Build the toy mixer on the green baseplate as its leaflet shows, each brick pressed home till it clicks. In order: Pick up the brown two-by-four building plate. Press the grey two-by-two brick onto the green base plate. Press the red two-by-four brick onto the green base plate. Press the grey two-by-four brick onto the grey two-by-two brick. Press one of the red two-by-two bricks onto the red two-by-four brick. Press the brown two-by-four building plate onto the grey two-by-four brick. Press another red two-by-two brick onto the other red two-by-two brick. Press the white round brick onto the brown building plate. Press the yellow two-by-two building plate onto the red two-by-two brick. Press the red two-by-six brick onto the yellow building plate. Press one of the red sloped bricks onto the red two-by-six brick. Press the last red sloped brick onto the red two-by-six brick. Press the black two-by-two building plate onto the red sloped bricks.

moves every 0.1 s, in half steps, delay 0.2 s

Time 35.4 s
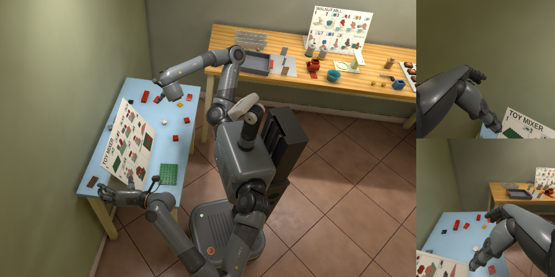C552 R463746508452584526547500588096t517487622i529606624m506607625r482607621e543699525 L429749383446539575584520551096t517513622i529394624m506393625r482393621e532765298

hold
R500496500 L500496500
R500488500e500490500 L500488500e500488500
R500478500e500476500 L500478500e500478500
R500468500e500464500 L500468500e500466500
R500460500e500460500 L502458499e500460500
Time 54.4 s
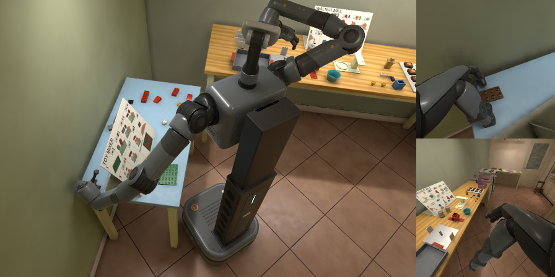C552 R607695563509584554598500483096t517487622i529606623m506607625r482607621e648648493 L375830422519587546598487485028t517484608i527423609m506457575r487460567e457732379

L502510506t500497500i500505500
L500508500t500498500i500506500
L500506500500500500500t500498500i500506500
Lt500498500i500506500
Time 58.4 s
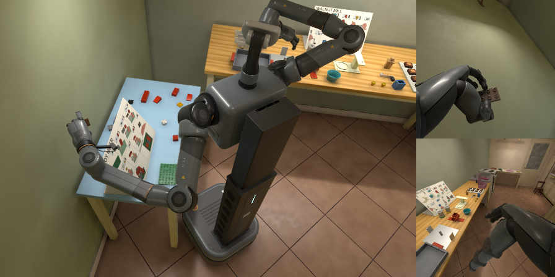C552 R607695563509584554598500483096t517487622i529606623m506607625r482607621e648648493 L388725435465558573541580456014t517476608i526434610m506455564r486458557e494726357

hold
B501500493
B502500481
B503500465
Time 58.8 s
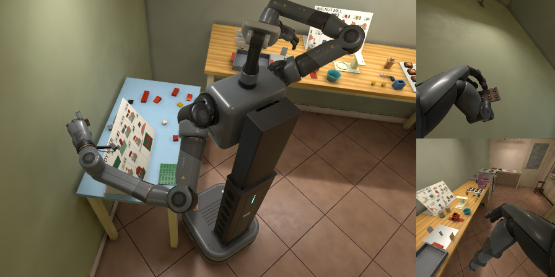C552 R607695563509584554598500483096t517487622i529606623m506607625r482607621e648648493 L388725435465558573541580456014t517476608i526434610m506455564r486458557e494726357

R501500502 L500500503 B504500452
R503500500 L501498504 B505500441
B506500433
R503500500 L501500502 B506500427
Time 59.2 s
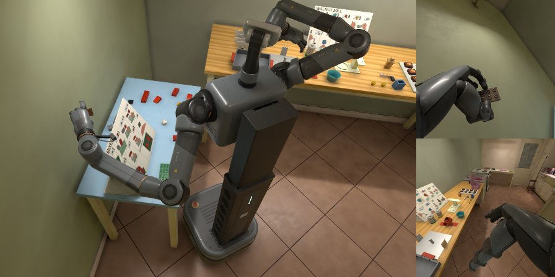C552 R619695558515584552596500472096t517487622i529606623m506607625r482607621e651648485 L388725454473558577536580452014t517476608i526434610m506455564r486458557e486726364

L501500502 B506499423
R502500499 B507499421
B507499423
B507500428
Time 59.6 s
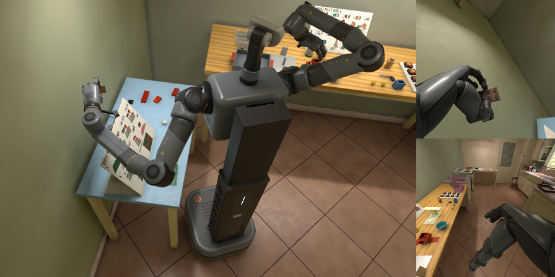C552 R642695543526584548588500453096t517487622i529606623m506607625r482607621e658648466 L394725492490558581525580446014t517476608i526434610m506455564r486458557e471726381

B506500435
B505500444
L499500498 B504500455
R497500500 L497500497 B503500469
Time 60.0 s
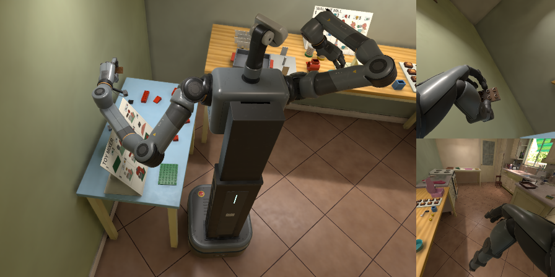C552 R660695526535584542577500436096t517487622i529606623m506607625r482607621e660648446 L407725526506558581514580442014t517476608i526434610m506455564r486458557e460726403

L497500497 B502500483
R497500503 L497500497 B504500495
B515500501
R500500503 B530500502
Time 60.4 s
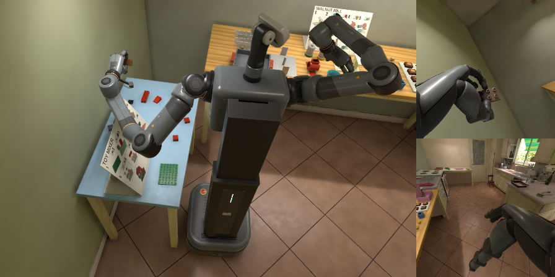C552 R666695518538584539571500429096t517487622i529606623m506607625r482607621e659648436 L414725539513558580509580441014t517476608i526434610m506455564r486458557e456726414

B544500498
B552500496
B554499495
B550499496
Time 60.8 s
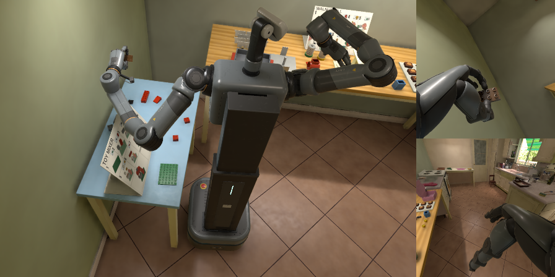C552 R666695532538584539571500430096t517487622i529606623m506607625r482607621e660648449 L414725550512558581509580441014t517476608i526434610m506455564r486458557e456726424

B539499498
B523500501
hold
B500500505
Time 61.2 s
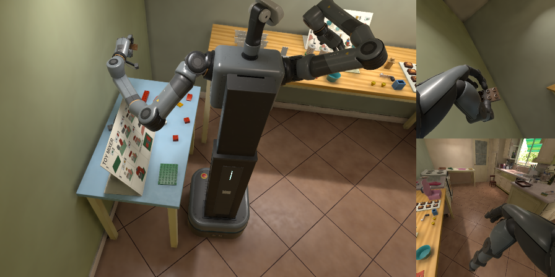C552 R667695553538584538571500429096t517487622i529606623m506607625r482607621e661648469 L415725573513559580509580440014t517476608i526434610m506455564r486458557e457726446

B499500512
B500500520
B500500526
L499502506 B500500531
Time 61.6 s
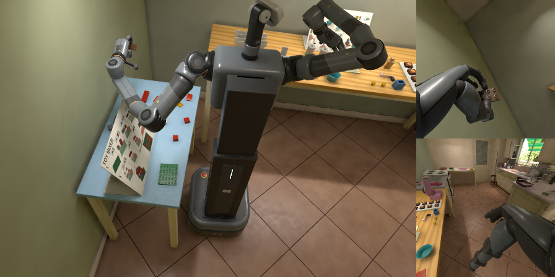C552 R666695553538584540572500431096t517487622i529606623m506607625r482607621e661648472 L414725569512558581510580441014t517476608i526434610m506455564r486458557e457726447

R500500503 L499500498 B500500536
B500500541
R499498496 B500500546
B500500551
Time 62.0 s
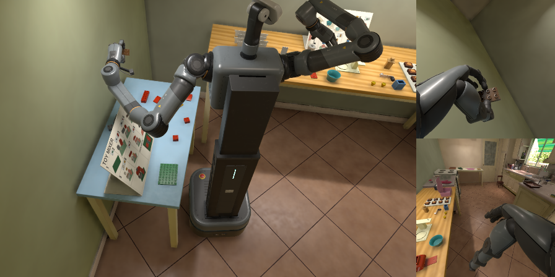C552 R659695565534584543578500438096t517487622i529606623m506607625r482607621e661648481 L406725556504558581515580442014t517476608i526434610m506455564r486458557e460726439

B500500556
R498500504 B500500561
L499500498 B500500565
B500500569
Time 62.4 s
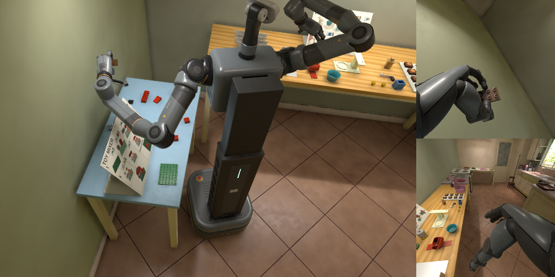C552 R644695580527584547587500451096t517487622i529606623m506607625r482607621e660648497 L396725532491558581524580445014t517476608i526434610m506455564r486458557e468726425

L500500497 B500500573
B499500577
B499500580
B500500582
